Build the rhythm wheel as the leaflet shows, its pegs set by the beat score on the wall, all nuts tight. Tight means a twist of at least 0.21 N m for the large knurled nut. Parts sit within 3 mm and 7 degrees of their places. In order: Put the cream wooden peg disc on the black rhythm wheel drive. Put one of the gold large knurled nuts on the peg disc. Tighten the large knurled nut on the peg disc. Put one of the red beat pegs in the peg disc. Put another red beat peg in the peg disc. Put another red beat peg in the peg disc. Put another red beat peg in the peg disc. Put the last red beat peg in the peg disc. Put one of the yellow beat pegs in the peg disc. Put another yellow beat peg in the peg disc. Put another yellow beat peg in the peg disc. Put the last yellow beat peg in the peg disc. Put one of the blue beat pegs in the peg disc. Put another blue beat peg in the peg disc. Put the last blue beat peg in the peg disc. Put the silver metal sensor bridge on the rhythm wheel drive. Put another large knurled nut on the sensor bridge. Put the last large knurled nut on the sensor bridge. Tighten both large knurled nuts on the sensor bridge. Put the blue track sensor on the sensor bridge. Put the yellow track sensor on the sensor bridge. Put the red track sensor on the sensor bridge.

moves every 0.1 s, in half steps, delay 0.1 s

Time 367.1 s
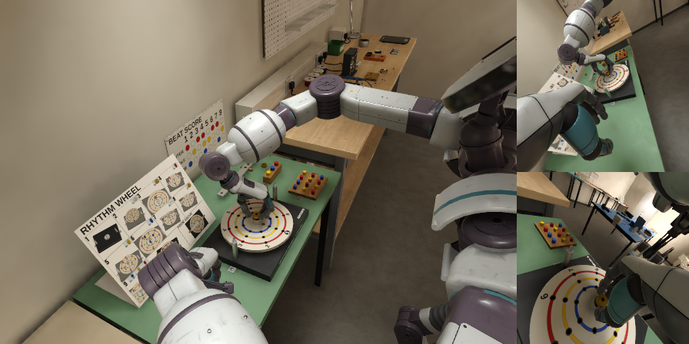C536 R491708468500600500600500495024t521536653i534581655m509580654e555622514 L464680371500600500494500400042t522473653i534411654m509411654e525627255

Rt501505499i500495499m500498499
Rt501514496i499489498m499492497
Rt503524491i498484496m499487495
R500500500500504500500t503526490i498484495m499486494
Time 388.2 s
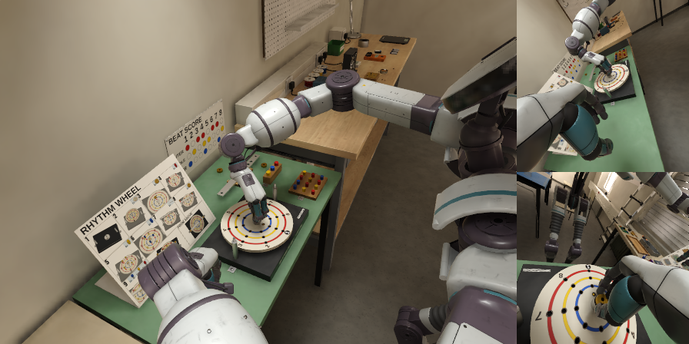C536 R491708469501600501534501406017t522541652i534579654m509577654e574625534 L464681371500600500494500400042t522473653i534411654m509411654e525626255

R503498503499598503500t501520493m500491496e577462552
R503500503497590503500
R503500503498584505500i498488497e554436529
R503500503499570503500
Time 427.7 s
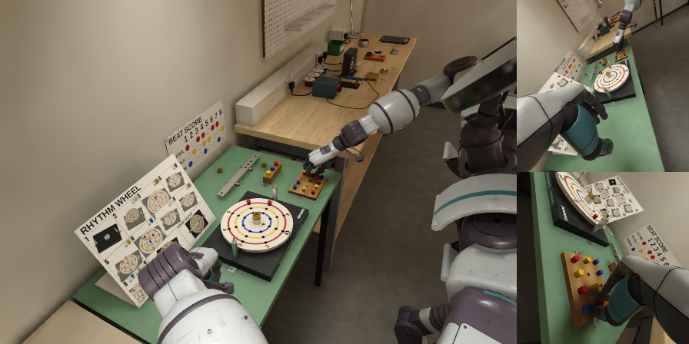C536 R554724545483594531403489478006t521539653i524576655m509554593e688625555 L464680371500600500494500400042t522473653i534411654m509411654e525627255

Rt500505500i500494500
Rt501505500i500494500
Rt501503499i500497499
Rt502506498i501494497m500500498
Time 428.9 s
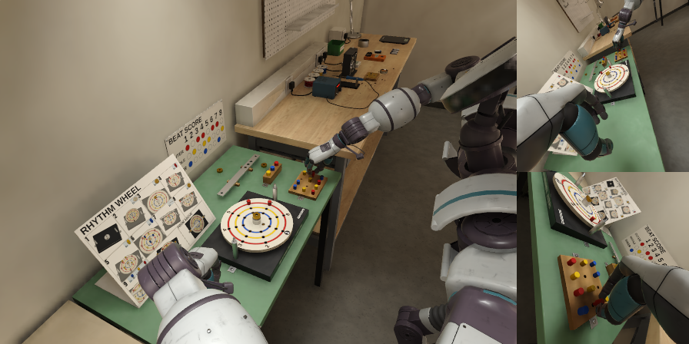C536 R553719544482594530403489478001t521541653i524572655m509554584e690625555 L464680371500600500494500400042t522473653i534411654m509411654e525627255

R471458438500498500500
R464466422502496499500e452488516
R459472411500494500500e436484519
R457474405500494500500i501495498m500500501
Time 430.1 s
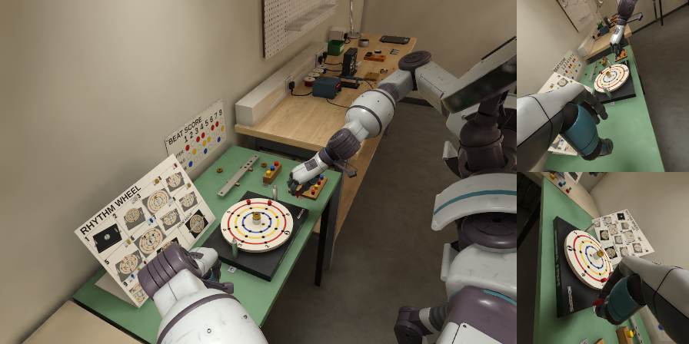C536 R529705491480594528406489468002t521541653i524571655m509555582e646621561 L464680371500600500494500400042t522473653i534411654m509411654e525627255

R457496401501492502500m500500501e378506479
R457500401500492500500e380508475
R458502407500494500500m500500502e388512472
R463506414500496500500e394512467
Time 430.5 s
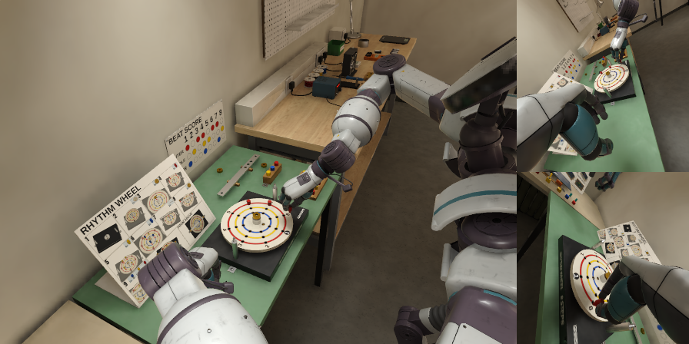C536 R520705470478594527408489463002t521541653i525572655m509555582e621622558 L464680371500600500494500400042t522473653i534411654m509411654e525627255

R469510428
R476514445
R485518465499498503500
R493514483
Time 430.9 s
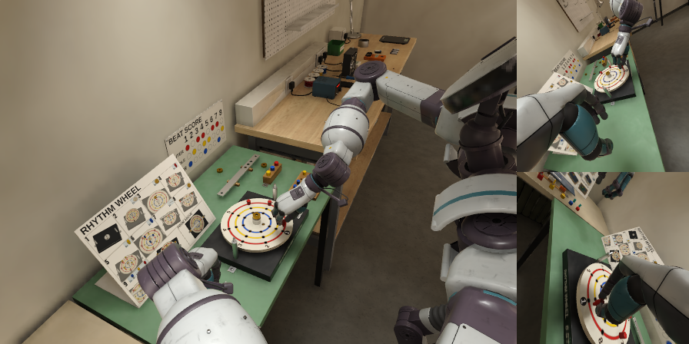C536 R514708457478594527408490462002t521541653i525572655m509555584e603625551 L464680371500600500494500400042t522473653i534411654m509411654e525627255

R498510496
R500506500500500500500
hold
R500500500
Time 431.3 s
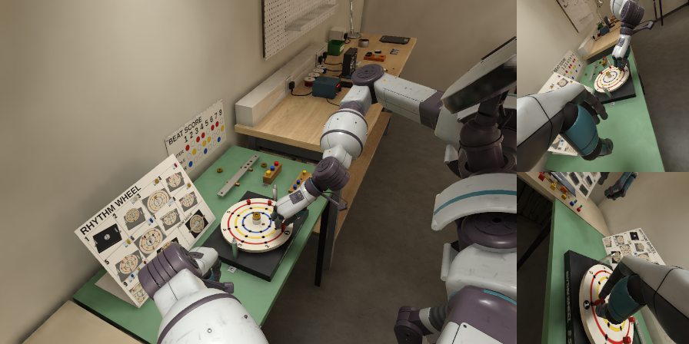C536 R514709456477594527408489462002t521541653i525572655m509555584e600628550 L464680371500600500494500400042t522473653i534411654m509411654e525627255

hold
hold
R503498497
R504498494
hold
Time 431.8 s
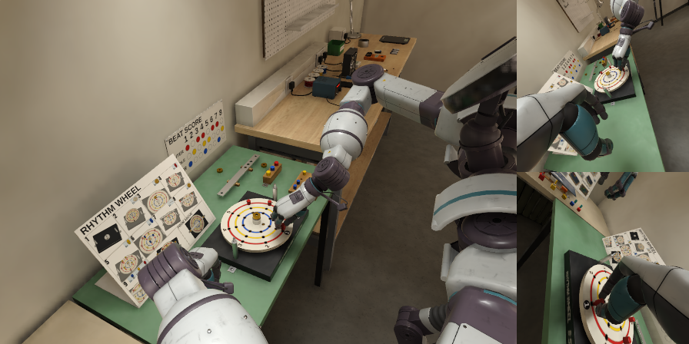C536 R514709455477594527408489462002t521541653i525572655m509555584e600628550 L464680371500600500494500400042t522473653i534411654m509411654e525627255

hold
hold
R500502500
R500504500
R500506500
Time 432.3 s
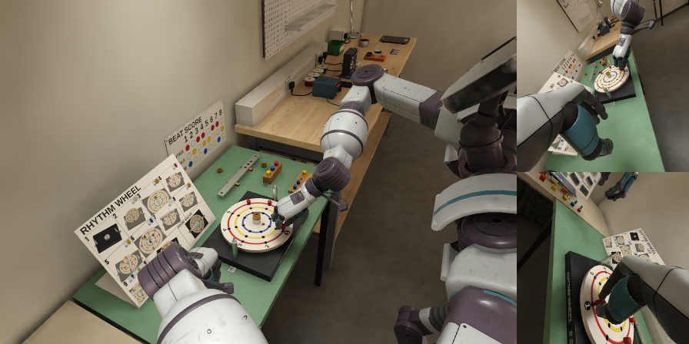C536 R514709455477594527408489462002t521541653i525572655m509555584e600628550 L464680371500600500494500400042t522473653i534411654m509411654e525627255

R500508500
R500508500e497498499
R500508500
R500508500
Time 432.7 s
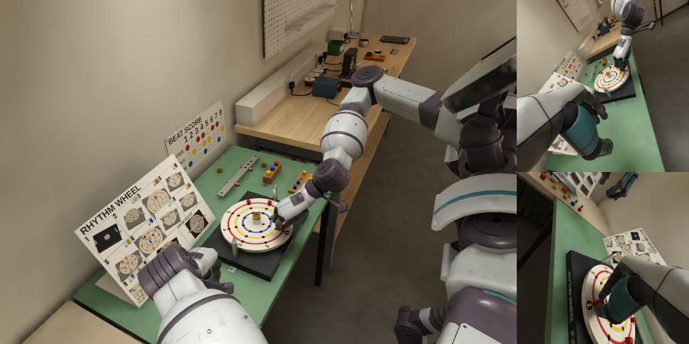C536 R514711455477594527408489462002t521541653i525572655m509555584e600629550 L464680371500600500494500400042t522473653i534411654m509411654e525627255

R500510500
R500508500
hold
hold
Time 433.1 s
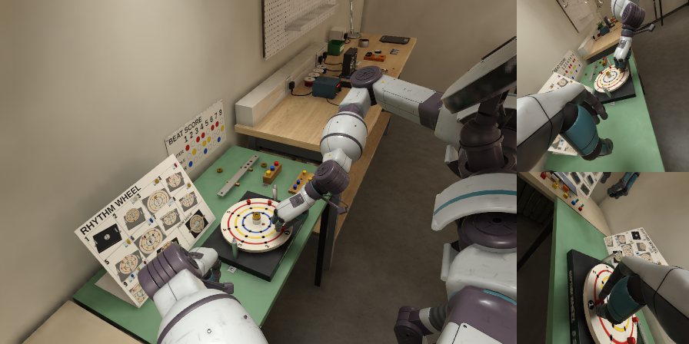C536 R514712455477594527408489462002t521541653i525572655m509555584e600630550 L464680371500600500494500400042t522473653i534411654m509411654e525627255

R500502500
hold
hold
hold
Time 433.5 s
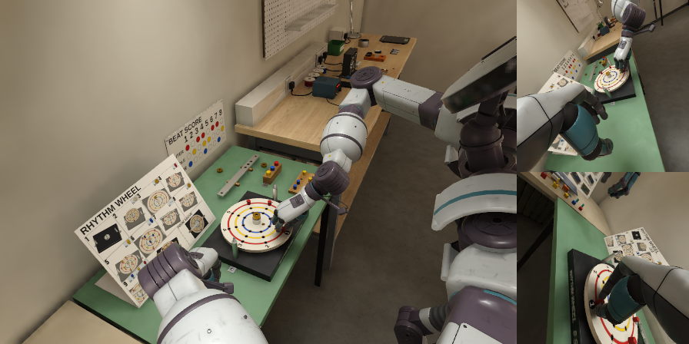C536 R514713455477594527408489462002t521541653i524572655m509555584e600630550 L464680371500600500494500400042t522473653i534411654m509411654e525627255

Rt500503499i500497499
Rt499500500i500499500
R500498500t500499500i500501500
Ri500501500
Rt501499500i500501500
Rt501499500i500502500
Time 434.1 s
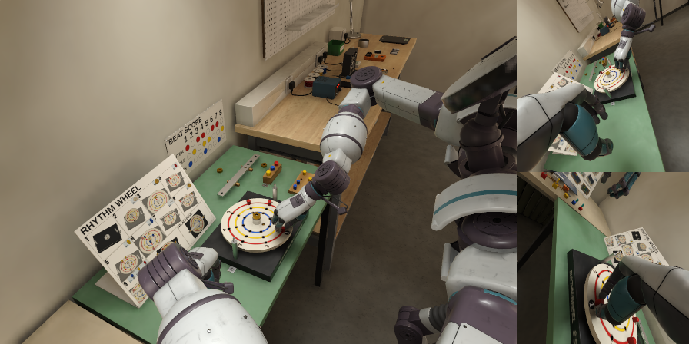C536 R514712455477594527408489462004t520540654i524573655m509555584e600630550 L464680371500600500494500400042t522473653i534411654m509411654e525627255

Rt500495500i499505500
Rt500494500i499507500m500499504
Rt500496500m500500503
Rt501500500
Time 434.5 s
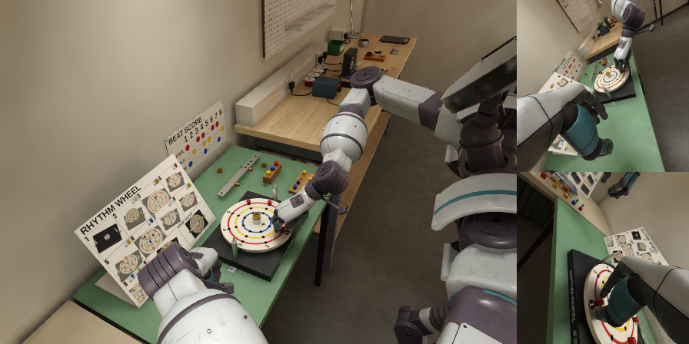C536 R514712455477594527408489462011t520535654i524578655m509554586e600630550 L464680371500600500494500400042t522473653i534411654m509411654e525627255

Rm500500503
Rm500500503
hold
Rm499500503
hold
R500496500m500500503
R500488500m500500502
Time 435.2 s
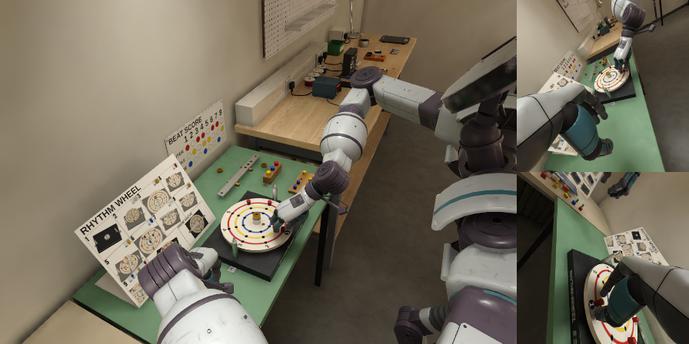C536 R514712455477594527408489462011t521536654i523581656m508554591e600630550 L464680371500600500494500400042t522473653i534411654m509411654e525627255

R500478500
R507472510
R516470528e536470517
R528476551500502500500e561470526
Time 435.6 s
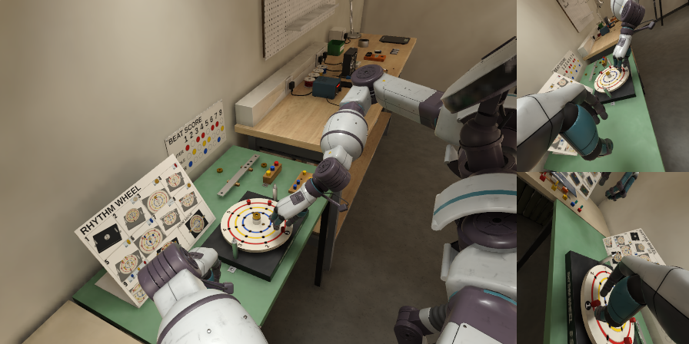C536 R514709455477594527408489462011t521536654i523581656m508554593e601628550 L464680371500600500494500400042t522473653i534411654m509411654e525627255

R541488570
R549500583499504498500
R553508593e623494532
R555512596499504498500e629492527
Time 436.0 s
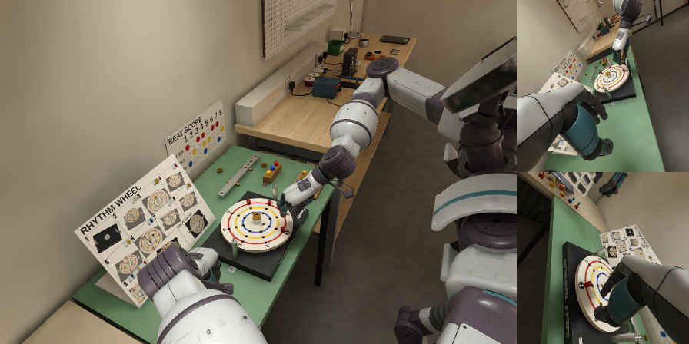C536 R522706468478594527408489463011t521536654i523581656m508554593e618624557 L464680371500600500494500400042t522473653i534411654m509411654e525627255

R555514598500504500500e632498517
R555516598500506500500e631500511
R555520596e629498506
R555522596500504500500e622502495
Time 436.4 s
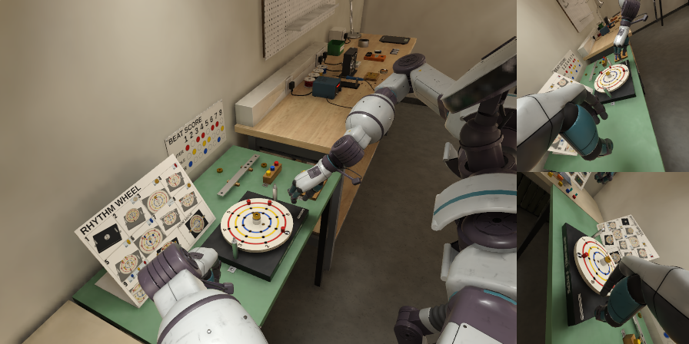C536 R533709488479594528407489466011t521536654i523581656m508554593e645623561 L464681371500600500494500400042t522473653i534411654m509411654e525627255

R555526596500506500500e618504491
R551530589
R545532579499504498500
R535538561
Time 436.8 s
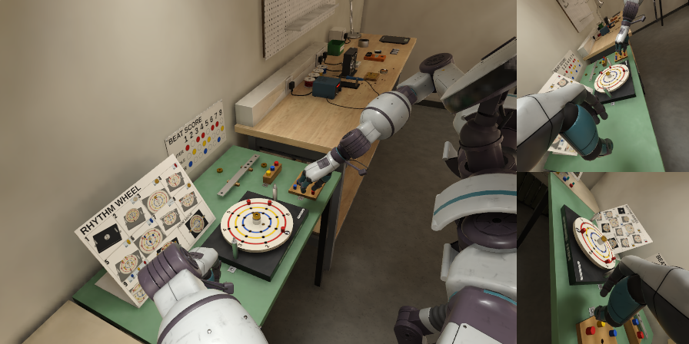C536 R545714507479594528406488469011t521536654i523581656m508554593e670624560 L464680371500600500494500400042t522473653i534411654m509411654e525627255

R520542537
R506540515
R502528504
R500514500
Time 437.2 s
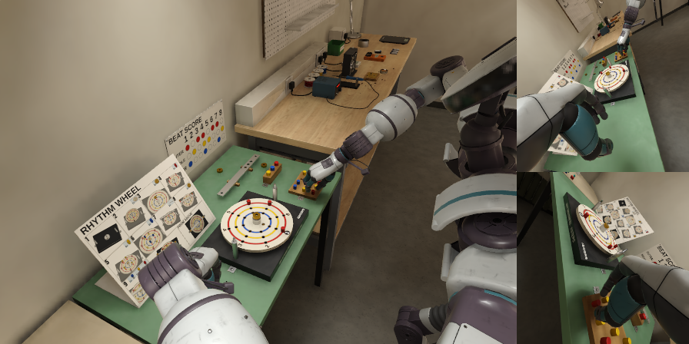C536 R550722516480594528405489470011t521536654i523581656m508554593e677626558 L464680371500600500494500400042t522473653i534411654m509411654e525627255

R500506500
hold
Ri500500499
hold
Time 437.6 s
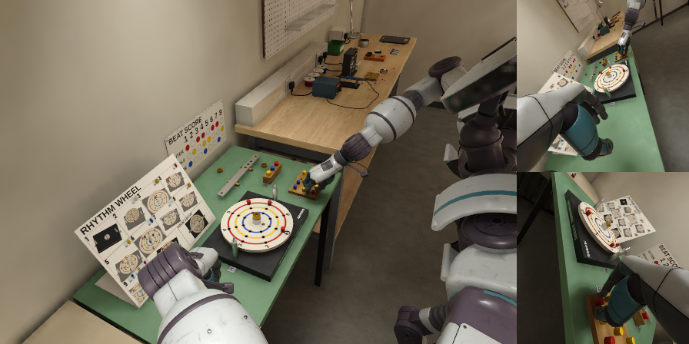C536 R550724516480594528405489470011t521536653i523580655m508554593e676627558 L464680371500600500494500400042t522473653i534411654m509411654e525627255

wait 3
Rt501504500i500498501
Rt500506500i500496501
Ri500495500
Rt500506500i501493500
Rt500505500i501493500
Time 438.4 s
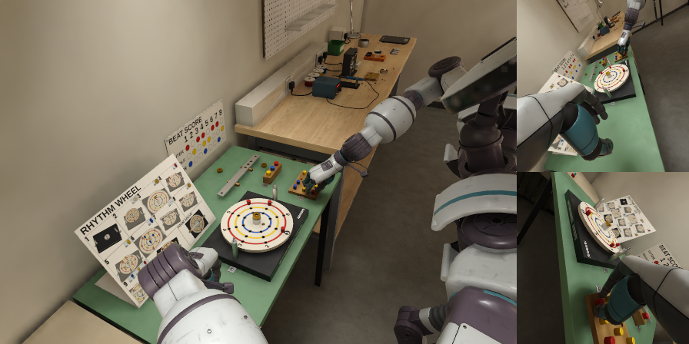C536 R550724516480594528405489470005t521540654i523577655m508554593e676627558 L464680371500600500494500400042t522473653i534411654m509411654e525627255

Rt501505500i501494500
Rt500503499i500496499
Rt501507497i501493497m500500497
Rt501510496i501490496m500499496
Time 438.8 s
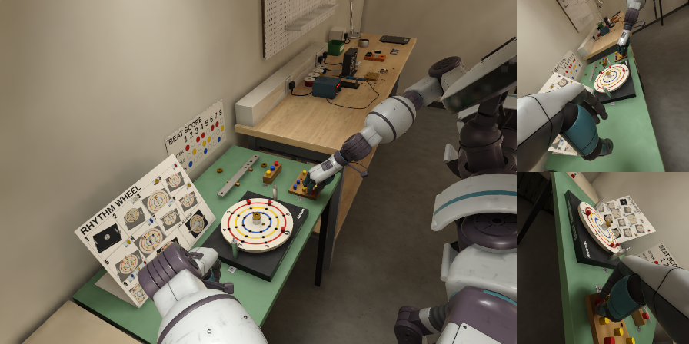C536 R550723516480594528405489470001t521543654i524573656m508554593e676627558 L464680371500600500494500400042t522473653i534411654m509411654e525627255

hold
R500496500t501511497i502490497m500500496
R500492500m500500496
R500480500m500500496
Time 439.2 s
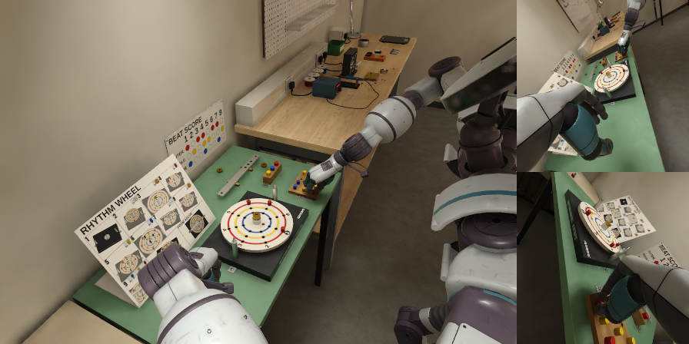C536 R550724516480594528405489470000t521543653i524573655m508554589e676627558 L464680371500600500494500400042t522473653i534411654m509411654e525627255

R499468498m500500496
R488456492
R472448480m500500496e470478506
R448446466
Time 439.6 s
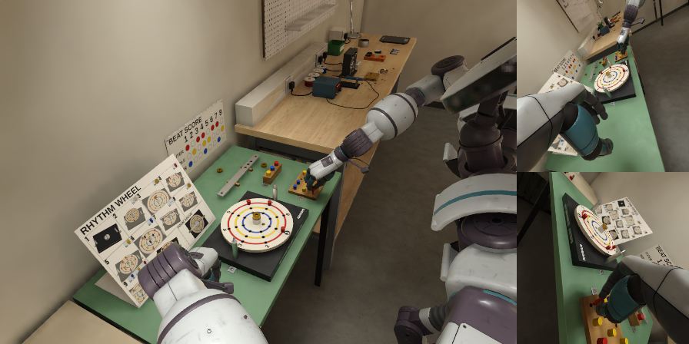C536 R549718516480594528405489470000t521544653i525573655m508554584e678625558 L464680371500600500494500400042t522473653i534411654m509411654e525627255

R430452454m500500497
R417464444m500501497
R410470438
R410476437503500501500e366484503
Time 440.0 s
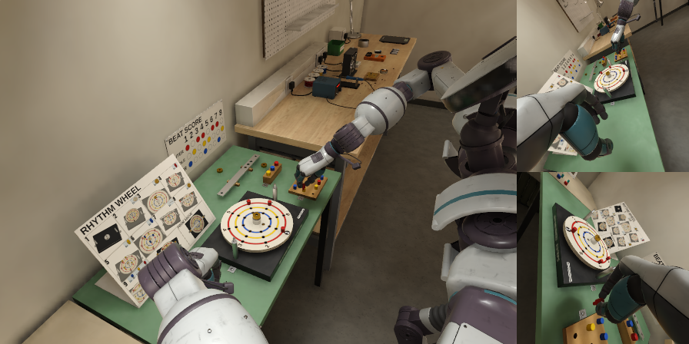C536 R536708507480594528405489470000t521544653i525573655m508554580e661621561 L464680371500600500494500400042t522473653i534411654m509411654e525627255

R409480435e362484494
R407482436e366488486
R407488436e371496479
R407492436e375496473
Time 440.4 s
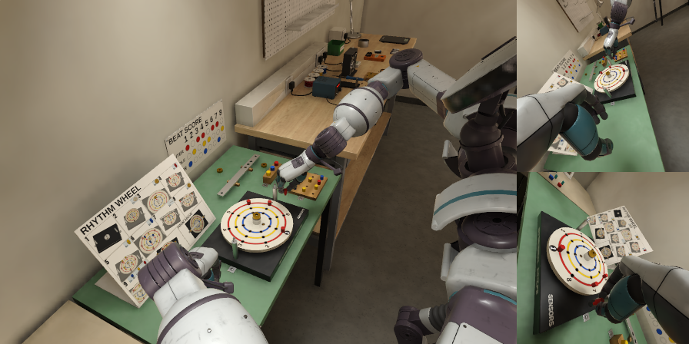C536 R517703494480594529405490470000t521544653i525573655m508555579e633618560 L464680371500600500494500400042t522473653i534411654m509411654e525627255

R407494436e379496467
R407496436e383498461
R407498436e390502458
R409502435e394508452
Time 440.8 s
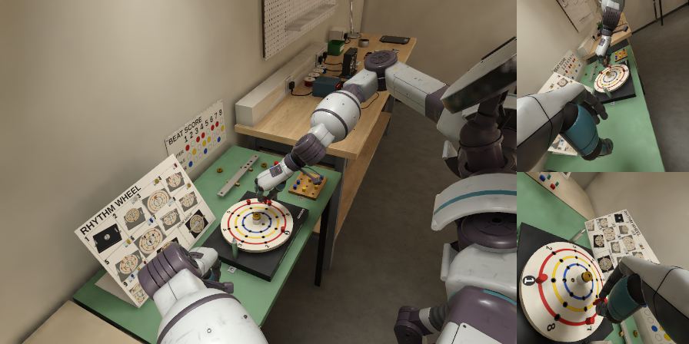C536 R498702481481594529405490470000t521544653i525573655m508555579e608617553 L464680371500600500494500400042t522473653i534411654m509411654e525627255

R409506435e400510449
R413508439e407514446
R420512445e420514450
R433516455e435514456
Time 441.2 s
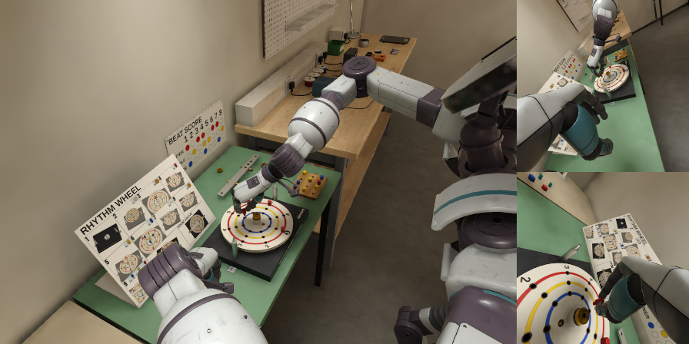C536 R479703468481594529405490470000t521544653i525573655m508555579e587619543 L464681371500600500494500400042t522473653i534411654m509411654e525627255

R450522465t502510498m500501500e453518466
R469520479e471518478
R486518493e487516490
R496512500e497510497
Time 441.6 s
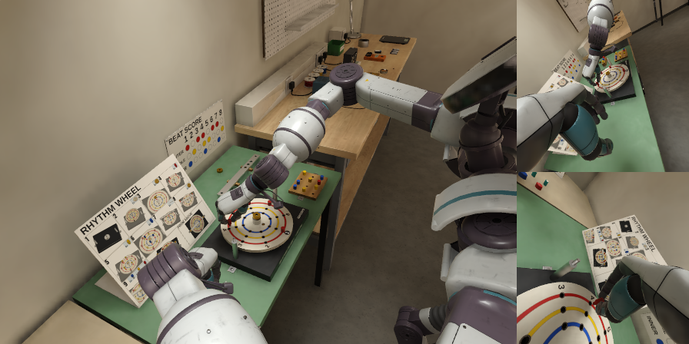C536 R468707460481594529405490470000t521544653i525573655m508556579e575621535 L464680371500600500494500400042t522473653i534411654m509411654e525627255

R501506502
hold
hold
hold
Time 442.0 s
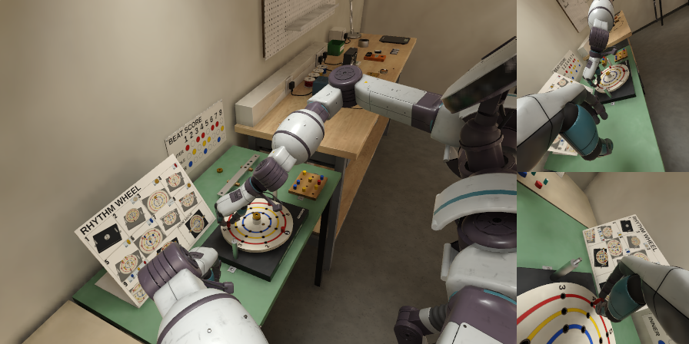C536 R468709460480594529405489470000t522544654i525573655m508556579e575623535 L464680371500600500494500400042t522473653i534411654m509411654e525627255

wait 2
R503502501
R503504501
R501506502
R498508501
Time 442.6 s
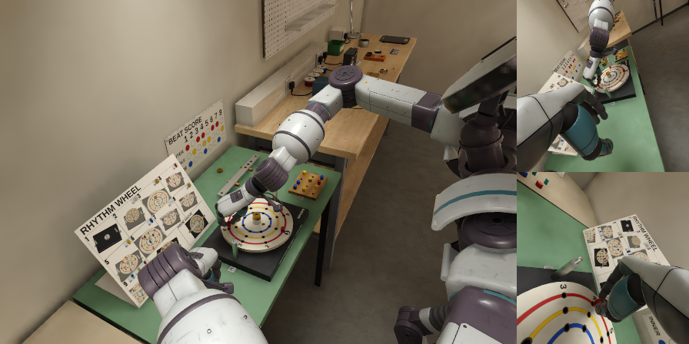C536 R468709460480594529405489470000t522544654i525573655m508556579e575623535 L464680371500600500494500400042t522473653i534411654m509411654e525627255

R500508500
R499506498
R500506500
R500508500
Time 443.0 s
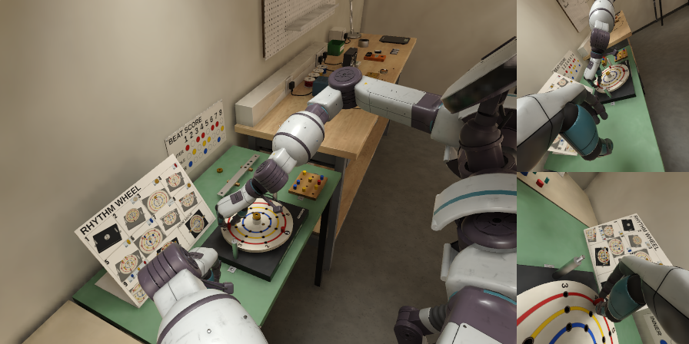C536 R468711460480594529405489470000t522544654i525573655m508556579e575624535 L464680371500600500494500400042t522473653i534411654m509411654e525627255

R502510499
R500508500
R500506500
R500504500
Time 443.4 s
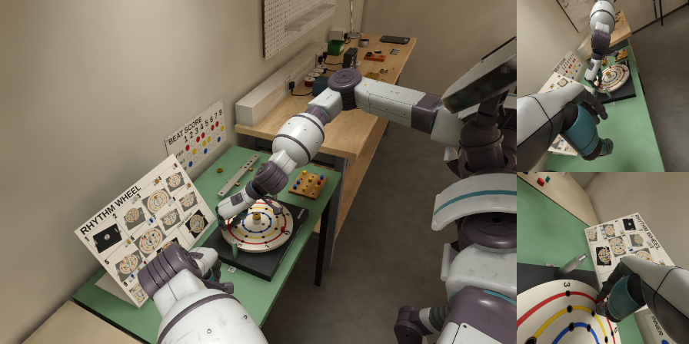C536 R468712460480594529405489470000t522544654i525573655m508556579e575625535 L464680371500600500494500400042t522473653i534411654m509411654e525627255

hold
hold
Rt501505499i501495499
Rt500499500i500499500
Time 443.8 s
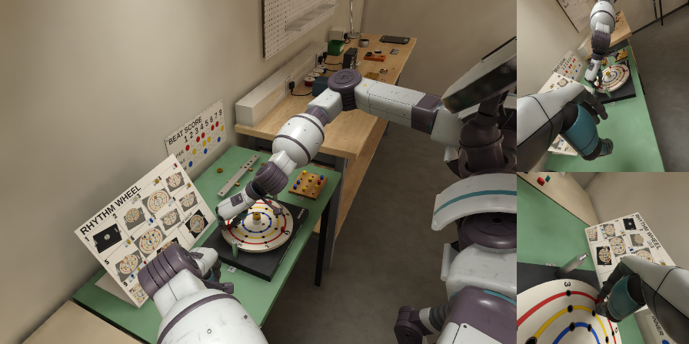C536 R468713460480594529405489470000t522544654i525573655m508556579e575626535 L464680371500600500494500400042t522473653i534411654m509411654e525627255

Ri500501500
Rt500499500
Rt500499500i500501500
hold
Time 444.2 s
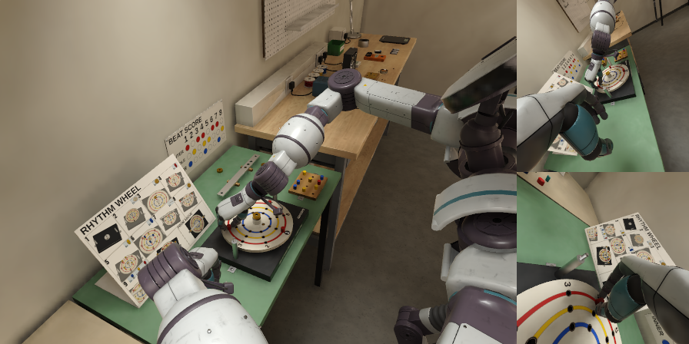C536 R468713460480594529405489470003t521542654i524575656m508556579e575626535 L464680371500600500494500400042t522473653i534411654m509411654e525627255

Rt500494500i499505499m500500501
Rt500491500i498507499m500501504
Ri499506499m500498508
Rt500497500i499502500m500496507
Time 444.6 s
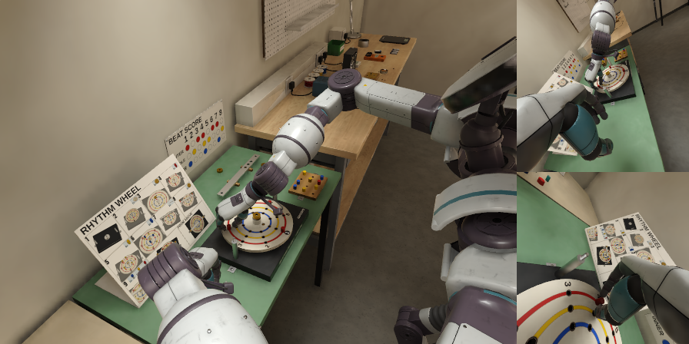C536 R468713460480594529405489470011t521536654i523580655m509556581e575626535 L464680371500600500494500400042t522473653i534411654m509411654e525627255

Rm500499508
Rt500501499m500502505
R500498500i500499500m500502505
R500496500
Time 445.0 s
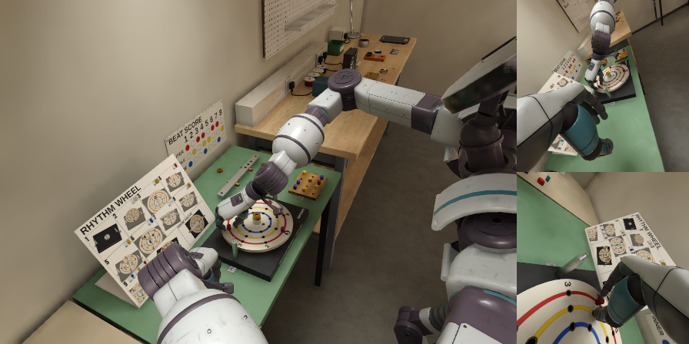C536 R468713460480594529405489470012t521535653i523581655m509555590e575626535 L464680371500600500494500400042t522473653i534411654m509411654e525627255

R500488500
R500480500m500499501
R503466503t500500501e503474503
R513454510e514464512
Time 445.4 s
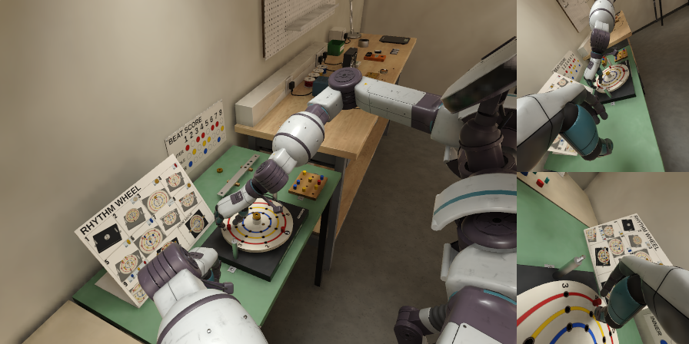C536 R468710460480594529405489470012t521536653i523581655m509554592e575625535 L464680371500600500494500400042t522473653i534411654m509411654e525627255

R527448523e533462525
R549452538e553466538
R564458553500502500500e570470546
R577468563e586476552
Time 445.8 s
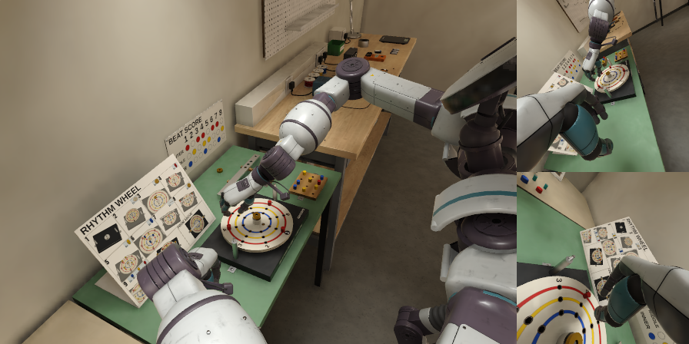C536 R475700466480594529405489470011t521535654i523581655m509554593e582618539 L464680371500600500494500400042t522473653i534411654m509411654e525627255

R583476567499504498500e595482553
R587480569e602484550
R587488569e604490544
R587494571499502498500e609494540
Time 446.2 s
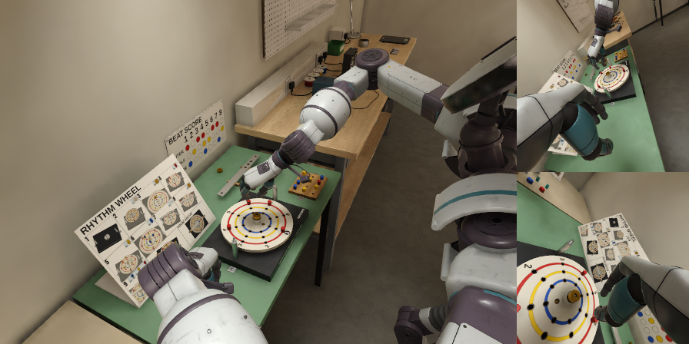C536 R492695479480594529405489471011t521536654i523580655m509554593e601614550 L464680371500600500494500400042t522473653i534411654m509411654e525627255

R587498571499504498500e617498539
R587500571e618500532
R587504571499504498500e620504525
R587508571e623512519
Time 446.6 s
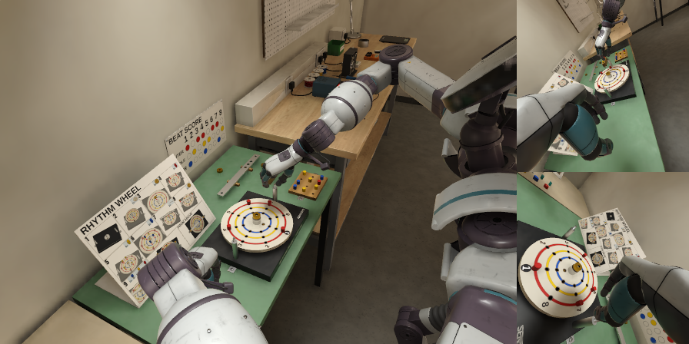C536 R510694493480594529404488473011t521536654i523580655m509554593e624613558 L464680371500600500494500400042t522473653i534411654m509411654e525626255

R585506572e630510514
R587514569501502497500e628510508
R586518568500504500500e626518498
R584520568500504500500e627520491
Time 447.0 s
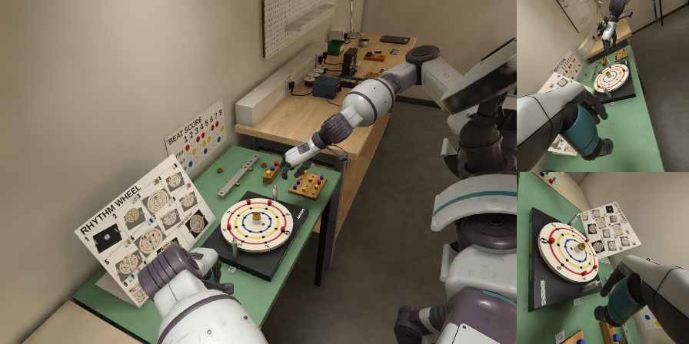C536 R528696508481594530404489475011t521536654i523580655m509554593e651616561 L464681371500600500494500400042t522473653i534411654m509411654e525627255

R586528568e624522484
R585536566499502498500e617524478
R580542564499504498500
R574550562
